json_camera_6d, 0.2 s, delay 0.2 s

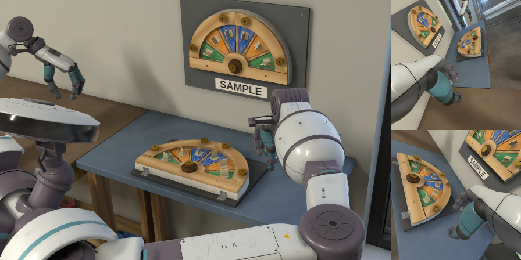R 208 78 1508, 5 87 48, -17 -47 87, 60, tips 21 18 153, 33 98 155, 9 98 154. L -438 -124 1748, 5 87 49, -100 4 3, 32, tips 22 -32 154, 34 -84 155, 9 -84 155. Camera 1755, -5 -88 -48
{"right": {"position": [0.208, 0.078, 1.508], "rotation": [-0.984, 0.129, -0.127, -0.173, -0.468, 0.866], "gripper": 0.060, "thumb": [0.021, 0.018, 0.153], "index": [0.033, 0.098, 0.155], "middle": [0.009, 0.098, 0.154]}, "left": {"position": [-0.438, -0.124, 1.748], "rotation": [-0.011, 0.488, -0.873, -0.999, 0.039, 0.034], "gripper": 0.032, "thumb": [0.022, -0.032, 0.154], "index": [0.034, -0.084, 0.155], "middle": [0.009, -0.084, 0.155]}}

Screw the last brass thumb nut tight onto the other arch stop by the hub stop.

{"right": {"position": [0.289, 0.089, 1.469], "rotation": [-0.858, 0.278, -0.431, -0.512, -0.396, 0.762], "gripper": 0.060, "thumb": [0.022, 0.018, 0.153], "index": [0.033, 0.098, 0.155], "middle": [0.009, 0.098, 0.154]}, "left": {"position": [-0.438, -0.124, 1.749], "rotation": [-0.011, 0.488, -0.873, -0.999, 0.039, 0.034], "gripper": 0.032, "thumb": [0.022, -0.032, 0.154], "index": [0.034, -0.084, 0.155], "middle": [0.009, -0.084, 0.155]}}
